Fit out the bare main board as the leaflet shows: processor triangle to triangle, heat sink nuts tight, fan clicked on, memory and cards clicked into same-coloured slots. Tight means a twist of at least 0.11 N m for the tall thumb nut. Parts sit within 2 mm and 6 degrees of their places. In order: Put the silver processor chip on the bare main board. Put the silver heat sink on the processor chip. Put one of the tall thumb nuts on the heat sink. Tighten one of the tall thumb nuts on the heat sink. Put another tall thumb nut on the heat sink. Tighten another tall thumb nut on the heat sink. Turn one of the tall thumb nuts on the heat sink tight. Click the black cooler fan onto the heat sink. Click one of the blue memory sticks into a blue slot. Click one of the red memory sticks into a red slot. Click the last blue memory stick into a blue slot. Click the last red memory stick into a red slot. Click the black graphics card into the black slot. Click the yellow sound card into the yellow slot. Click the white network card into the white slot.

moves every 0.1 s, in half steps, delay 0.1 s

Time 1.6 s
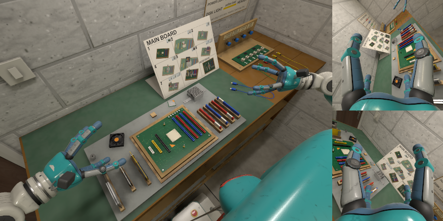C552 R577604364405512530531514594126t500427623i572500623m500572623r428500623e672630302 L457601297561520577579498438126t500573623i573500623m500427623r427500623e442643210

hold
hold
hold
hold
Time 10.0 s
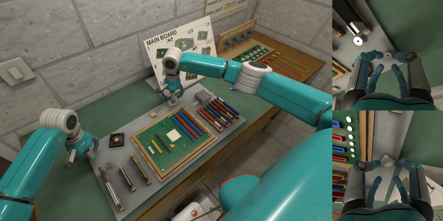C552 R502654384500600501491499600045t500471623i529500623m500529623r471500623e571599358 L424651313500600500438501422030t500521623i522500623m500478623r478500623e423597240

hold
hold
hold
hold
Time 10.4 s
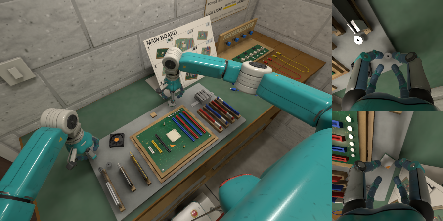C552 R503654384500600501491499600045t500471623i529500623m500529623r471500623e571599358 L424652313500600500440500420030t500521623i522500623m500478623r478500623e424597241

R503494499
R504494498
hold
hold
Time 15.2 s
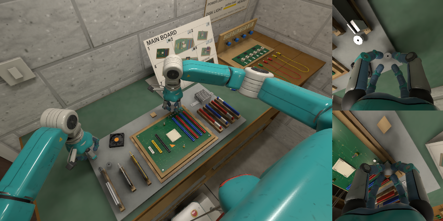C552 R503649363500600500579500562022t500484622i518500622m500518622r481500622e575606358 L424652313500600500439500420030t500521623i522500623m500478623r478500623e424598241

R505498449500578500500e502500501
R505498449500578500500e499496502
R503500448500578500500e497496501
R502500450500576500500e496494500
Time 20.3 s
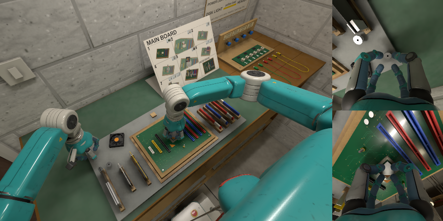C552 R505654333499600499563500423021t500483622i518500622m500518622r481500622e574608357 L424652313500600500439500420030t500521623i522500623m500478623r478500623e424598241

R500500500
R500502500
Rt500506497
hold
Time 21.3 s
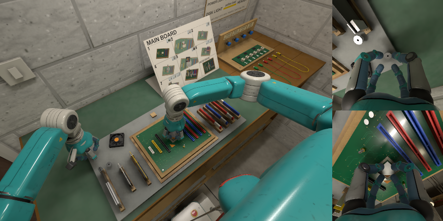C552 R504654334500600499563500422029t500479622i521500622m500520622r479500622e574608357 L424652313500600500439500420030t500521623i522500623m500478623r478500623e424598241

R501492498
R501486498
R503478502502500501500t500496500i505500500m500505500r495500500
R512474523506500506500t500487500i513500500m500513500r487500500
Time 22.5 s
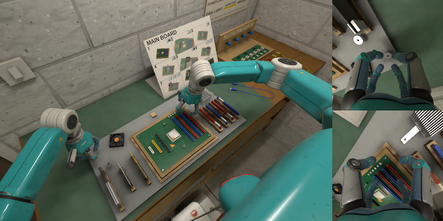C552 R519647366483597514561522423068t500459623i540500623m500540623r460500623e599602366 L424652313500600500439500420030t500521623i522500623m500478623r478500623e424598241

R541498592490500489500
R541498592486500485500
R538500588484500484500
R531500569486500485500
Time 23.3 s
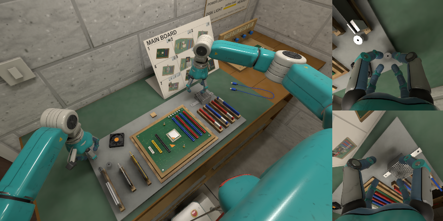C552 R532648396499600499563500422068t500459623i540500623m500540623r460500623e599596367 L424652313500600500439500420030t500521623i522500623m500478623r478500623e424598241

hold
R505498496500502500500
R523496485501508498500
R542494476501514498500
R547496472500516500500 L501496498
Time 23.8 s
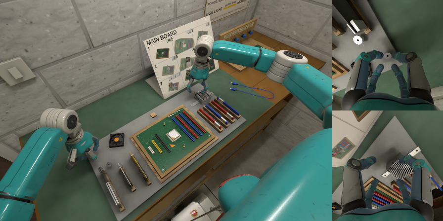C552 R534648395500600499561500420068t500459623i540500623m500540623r460500623e602596367 L424652313500600500439500420030t500521623i522500623m500478623r478500623e424598241

R538498476500514500500
R520498486
hold
hold
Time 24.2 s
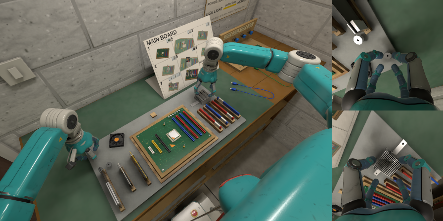C552 R541648390500600500553500415068t500459623i540500623m500540623r460500623e611596367 L424651313500600500439500420030t500521623i522500623m500478623r478500623e424598241

hold
R501512498
R501526498
R501528498
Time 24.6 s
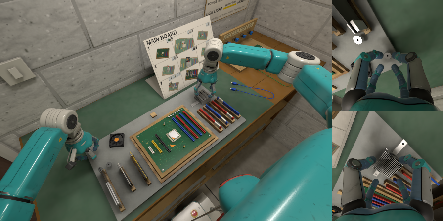C552 R541650390500600500553500415068t500459623i540500623m500540623r460500623e611597367 L424652313500600500439500420030t500521623i522500623m500478623r478500623e424598241

R501522498
R501520498500502500500
R501518498
R501514498500500500500
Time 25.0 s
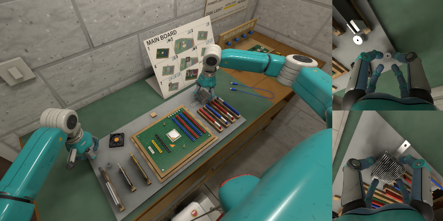C552 R541656390500600499552500415068t500459623i540500623m500540623r460500623e610600366 L424652313500600500439500420030t500521623i522500623m500478623r478500623e424598241

R501508498t500504500i496500500m500496500r504500500
R501504498t500511500i489500500m500489500r511500500
Rt500508499i489500498m500489498r511500498
Rt500502500i498500500m500498500r502500500
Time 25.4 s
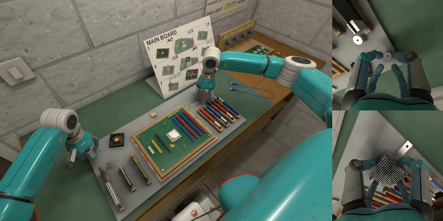C552 R541658390500600499553499415057t500465623i535500623m500535623r465500623e610601366 L424652313500600500439500420030t500521623i522500623m500478623r478500623e424598241

Rt500508498i489500497m500488497r512500497
Rt500521493i472500489m500472489r528500489
Rt500530486i459500478m500459478r541500478
R503490499t500530485i459500477m500459477r541500477
R501482498t500530486
R501470498t500529486i460500478
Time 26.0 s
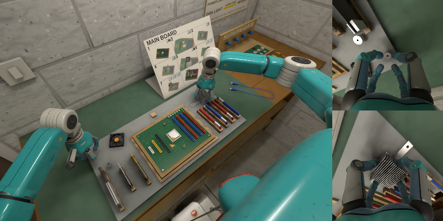C552 R542658390500600499553499415053t500467622i533500622m500533622r467500622e610601366 L424652313500600500439500420030t500521623i522500623m500478623r478500623e424598241

R499464495500498500500
R487458478500482500500
R473458456500464500500
R458466433500446500500
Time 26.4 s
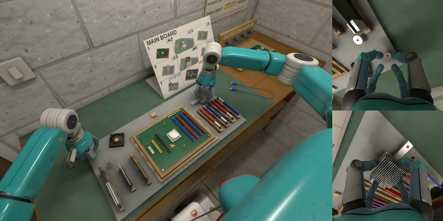C552 R540651388500600499557499418053t500467622i533500622m500533622r467500622e610598367 L424652313500600500439500420030t500521623i522500623m500478623r478500623e424598241

R449476418500432500500
R444482413500426500500
R443482412499426502500
R445486412499428502500
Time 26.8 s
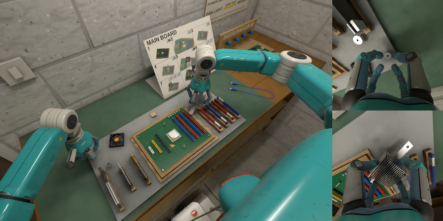C552 R530646372500600500589500453053t500467622i533500622m500533622r467500622e602596367 L424652313500600500439500420030t500521623i522500623m500478623r478500623e424598241

R445488412500428500500
R445490412500426500500
R445494412500426500500
R444494413500428500500
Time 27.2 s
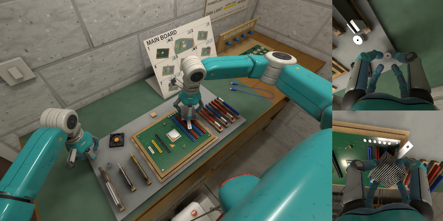C552 R518644353500600500600500508053t500467622i533500622m500533622r467500622e589596365 L424652313500600500439500420030t500521623i522500623m500478623r478500623e424598241

R447494417499432502500
R458496433499444502500
R473498451500460500500
R487496476500480500500
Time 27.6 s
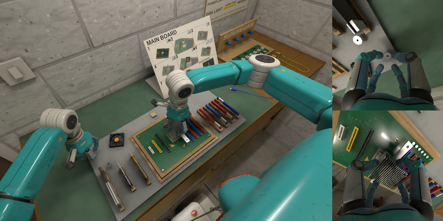C552 R507644336500600499584500555053t500467622i533500622m500533622r467500622e575596361 L424652313500600500439500420030t500521623i522500623m500478623r478500623e424598241

R496496491
R501496498
hold
hold
R500500500502508501500
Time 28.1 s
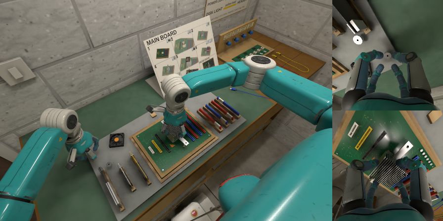C552 R505644333500600499579500562053t500467622i533500622m500533622r467500622e573595360 L424652313500600500439500420030t500521623i522500623m500478623r478500623e424598241

R499504502502516501500e498512496
R499506502502514501500
R500504500
R501504498
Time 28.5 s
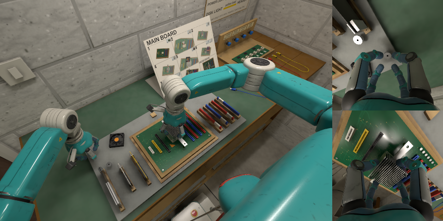C552 R504645334500600500583500555053t500467622i533500622m500533622r467500622e573597359 L424651313500600500439500420030t500521623i522500623m500478623r478500623e424597241

R501506498
R501506498
R501506498
R501508498
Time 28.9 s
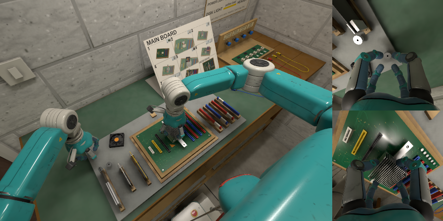C552 R504647334499600500584500555053t500467622i533500622m500533622r467500622e573598359 L424652313500600500439500420030t500521623i522500623m500478623r478500623e424597241

R503506499
R503504499
R501504498
R501502498
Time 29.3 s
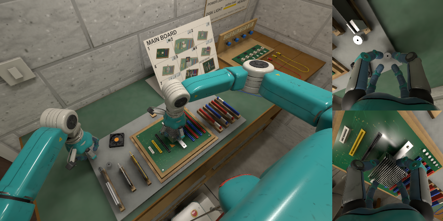C552 R504649334499600500584500555053t500467622i533500622m500533622r467500622e573599359 L424652313500600500439500420030t500521623i522500623m500478623r478500623e424597241

hold
hold
Rt500517494i475500491m500475491r525500491 L500510500503500499500
Rt500502500i497500500m500497500r503500500 L502520501
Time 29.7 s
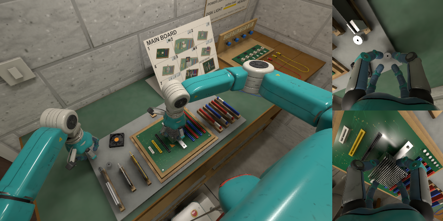C552 R504649334499600500584500555053t500467622i533500622m500533622r467500622e573599359 L424652313500600500439500420030t500521623i522500623m500478623r478500623e424597241

Rt500499500i501500500m500501500r499500500 L501518498
Rt500498500i502500500m500502500r498500500 L501510498502500501500
R501498498t500497500i503500500m500503500r497500500 L501512498
R501494498t500495500i505500500m500505500r496500500 L501516498
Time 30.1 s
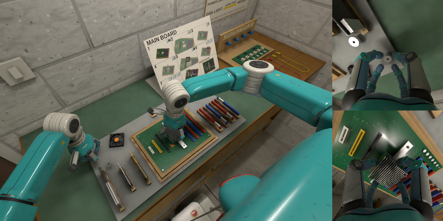C552 R504650334499600500584500555058t500464623i535500623m500536623r464500623e573599359 L424656313500600501439501420030t500521623i522500623m500478623r478500623e424600240

R501484498t500495500i505500500r496500500 L503514499
R503472499t500504500i496500500m500496500r504500500 L500506500t500496500i496500500m500504500r504500500
R514458504502500504500t500511500i488500500m500488500r511500500 L500502500t500489500i489500500m500511500r511500500
R530450508506498506500t500511500r512500500 L501500498t500496498i495500498m500505498r505500498
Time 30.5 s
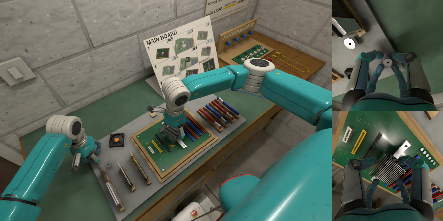C552 R505646334499600501583501555061t500463623i537500623m500537623r463500623e573598359 L424659313500600501440501420026t500519623i520500623m500480623r480500623e424601240

R559460519511496513500t500502500i496500500m500496500r504500500 Lt500498500i498500500m500502500r502500500
R583478528515496518500t500506499i491500498m500491498r509500498 Lt500499500i499500500m500501500r501500500
R596490534517496519500t500501500i498500500m500498500r501500500 Lt500494498i492500497m500508497r508500497
R595492536515494518500t500505499i493500498m500493498r507500498 Lt500490495i486500493m500514493r514500493
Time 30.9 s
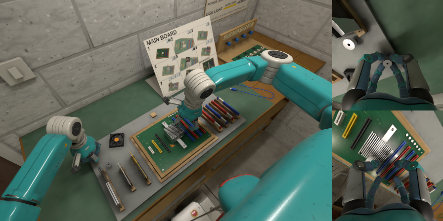C552 R518639339488599509582505557041t500472622i526500622m500526622r474500622e587594365 L424659313500600501439501420017t500515623i516500623m500484623r484500623e424601240

R592496534510494515500t500501501i501500501m500501501r499500501 L501490498t500488494i484500491m500517491r516500491
R593498535505494512500t500503499i496500499m500496499r504500499 L501482498i485500492r515500492
R595500536502494508500t500498501i502500501m500502501r497500501 L501472498t500490495m500515492
R593504535498494503500t500499501i502500501m500502501r498500501 L503462499
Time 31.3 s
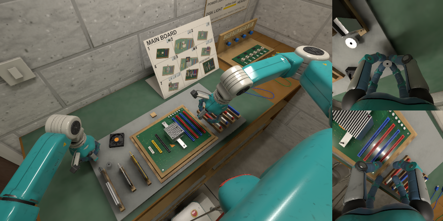C552 R539639347476596515578510561036t500475622i524500622m500524622r476500622e615592367 L424657313500600501439501420013t500513622i513500622m500486622r487500622e424601240

R591506535495494501500t500499501i503500501 L506444501
R585510534495496501500 L516432507
R559522521497496501500 L547442523
R531532511497498501500 L577464539500502500500
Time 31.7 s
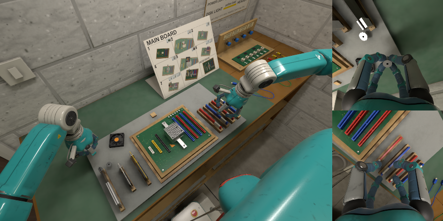C552 R557641355474596511576513564040t500473623i526500623m500526623r474500623e641586360 L427645315500600502440501420013t500513622i513500622m500486622r487500622e423596241

R510522506 L592482548500504500500
L596488550
L597490548500502500500
L598494547500504500500
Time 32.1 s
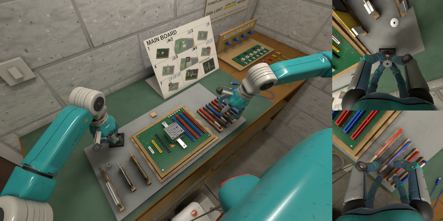C552 R559645356474596510575514564040t500473623i526500623m500526623r473500623e645586358 L447642325500600502438502422013t500513622i513500622m500486622r487500622e430594252

R501498498 L597496548500504500500
L596498550
L597500548500502500500
L597502548500504500500
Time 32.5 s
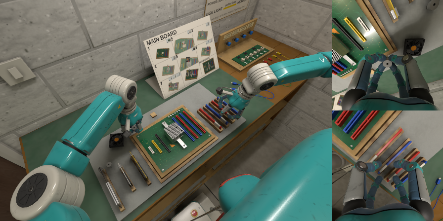C552 R559645356474596510575514564040t500473623i526500623m500526623r474500623e645586358 L468642336500600501436501423013t500513622i513500622m500486622r487500622e441594266

L597504548
L593506546502502501500
L575508538
L554508527503502499500
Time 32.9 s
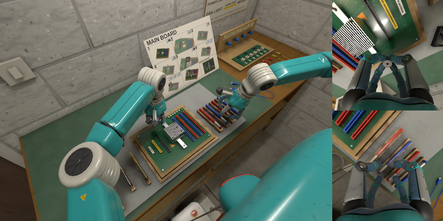C552 R559645356474596510575514564040t500473623i526500623m500526623r473500623e645586358 L489644346500600501435501424013t500513622i513500622m500486622r487500622e459593278

L529504515
L510498503
hold
hold
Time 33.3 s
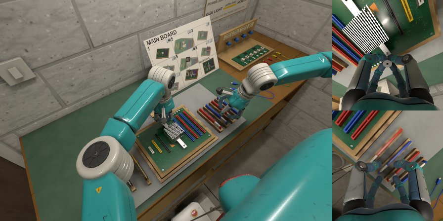C552 R559645356474596510575514564040t500473623i526500623m500526623r473500623e645586358 L494645349501600502434502425013t500513622i513500622m500486622r487500622e466593281

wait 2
Rt500498501i504500501m500503501r496500501
Rt500488503i516500503m500514503r484500503
Rt500473504i540500502m500526503r461500502
Rt500462500i555500492m500538500r445500492
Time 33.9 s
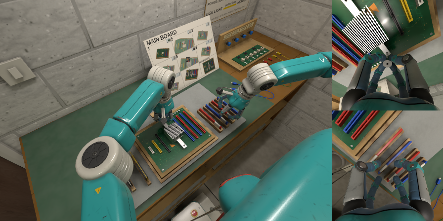C552 R559645356474596510575514564047t500470625i531500624m500530625r469500624e645586358 L494645349501600502434502425013t500513622i513500622m500486622r487500622e466593281

Rt500469497i548500486m500534497r452500486
Rt500482496r471500487
Rt500491497i513500492
Rt500495499i510500493r490500493
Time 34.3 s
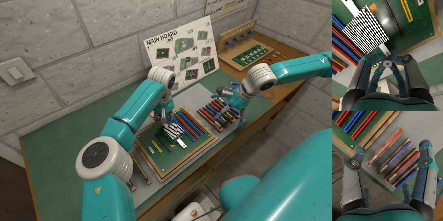C552 R559645356474596510575514564124t500432624i586500616m500569624r414500616e645586358 L494645349501600502434502425013t500513622i513500622m500486622r487500622e466593281

Rt500496499i507500494r493500494
Rt500499500i505500496
Rt500510500m500492500 L501502498
R501496498t500513500m500488500 L504510498497500501500
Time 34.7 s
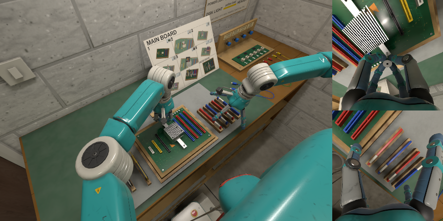C552 R559645356474596510575514564126t500426623i595500609m500572623r405500610e645586358 L494645349501600502434502425013t500513622i513500622m500486622r487500622e466593281

R501494498t500511500m500489500 L504512498
Rt500508499m500490499 L502508497
Rt500507500m500490500 L499504497
Rt500506500m500489500 L499502497
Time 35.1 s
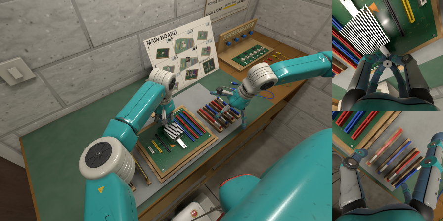C552 R559645356474596510575514564105t500440623i596500608m500559624r404500608e645586358 L494647349500600500434501425013t500513622i513500622m500486622r487500622e467594281

Rt500506500m500489500 L501502498
Rt500506500m500489500 L502502501
Rt500507500m500489500 L502502501
Rt500508500m500488500 L501502498t500489494i486500493r514500493
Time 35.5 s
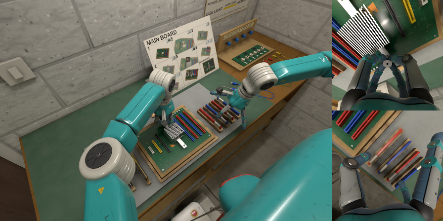C552 R559645355474596510575514564084t500448623i596500608m500546623r404500608e645586358 L494648349500600500434501425013t500513622i513500622m500486622r487500622e467594281

Rt500508500m500488500 L501504498
Rt500507500m500487500 L500506500
Rt500511500m500487500 L503506499
Rt500512500m500487500
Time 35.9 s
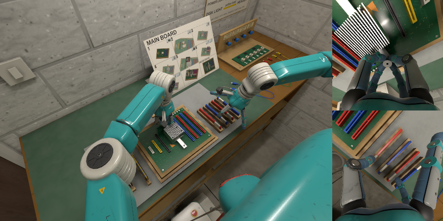C552 R559645355474596510575514564061t500458623i596500608m500532624r404500608e645586358 L494650349500600500434500425013t500513622i514500622m500486622r487500622e467595281

Rt500512500m500487500
Rt500513500
Rt500513500m500493499
Rt500513500m500495499
